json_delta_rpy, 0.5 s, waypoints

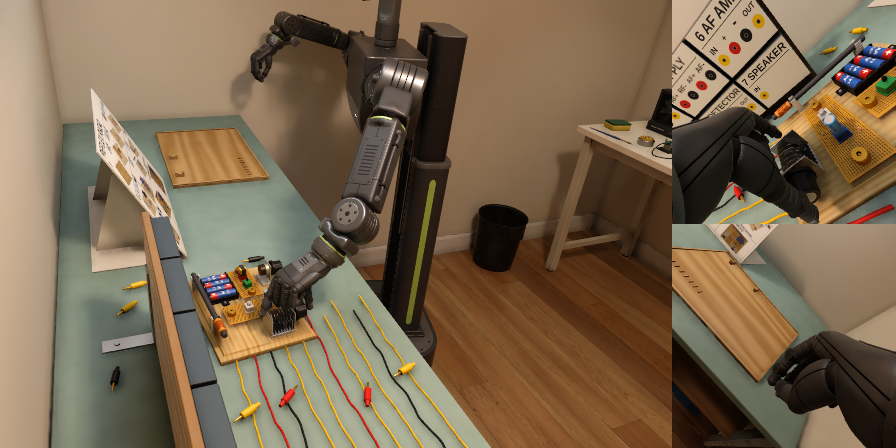R 379 -359 181, 0 0 -100, 91 42 0, 0, tips 13 41 99, 22 42 103, 4 42 105, -8 35 51, -18 34 46. L 349 735 58, 13 5 -99, -92 -37 -14, 57, tips 13 8 104, 13 -86 105, 5 -36 62, -8 -34 55, -18 -33 50. Base. Camera 412 1534 679, -15 -86 -48, -99 13 8

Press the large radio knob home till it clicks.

{"right": {"position": {"x": -0.2, "y": -0.9, "z": -0.3}, "rotation": {"roll": 0.0, "pitch": 0.3, "yaw": 0.0}, "thumb": {"thumb_x": -5.4, "thumb_y": -6.9, "thumb_z": 2.5}, "index": {"index_x": -0.8, "index_y": -1.2, "index_z": 0.5}, "middle": {"middle_x": 0.6, "middle_y": 3.4, "middle_z": 1.3}, "ring": {"ring_x": 0.0, "ring_y": 0.0, "ring_z": 0.1}, "little": {"little_x": 0.2, "little_y": 0.0, "little_z": 0.0}}, "left": {"position": {"x": 0.0, "y": -0.1, "z": -5.6}, "rotation": {"roll": -0.2, "pitch": -0.1, "yaw": -0.3}, "grip": 0.63, "thumb": {"thumb_x": 0.0, "thumb_y": -5.0, "thumb_z": 1.0}, "index": {"index_x": 0.0, "index_y": 5.5, "index_z": 1.0}, "middle": {"middle_x": 0.0, "middle_y": 0.1, "middle_z": 0.8}, "ring": {"ring_x": -0.1, "ring_y": -0.3, "ring_z": 0.2}, "little": {"little_x": 0.2, "little_y": 0.0, "little_z": 0.1}}, "base": {"forward": -0.1, "left": 0.3, "turn_left": 0.0}}
